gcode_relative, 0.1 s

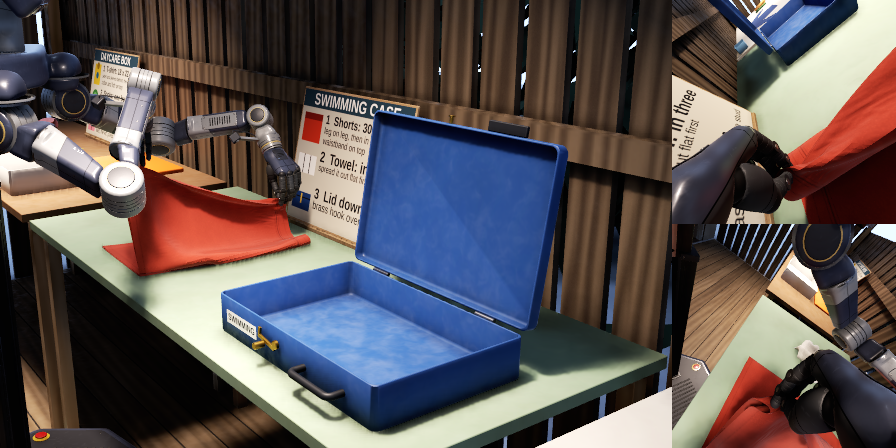R 287 28 269, 0 0 -100, -45 89 0, 0, tips 14 54 118, 23 46 122, 4 59 126, -13 50 122, -28 52 109. L 632 254 118, 0 0 -100, -61 80 0, 0, tips 17 -50 119, 22 -61 126, 4 -55 125, -12 -51 122, -28 -52 109. Base. Camera 793 -2045 716, 0 96 -28, 100 0 -1

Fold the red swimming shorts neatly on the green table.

T1 G91 G1 X-0.3 Y0.2 Z0.1
M100 (base) 0.2 -0.3 0.0
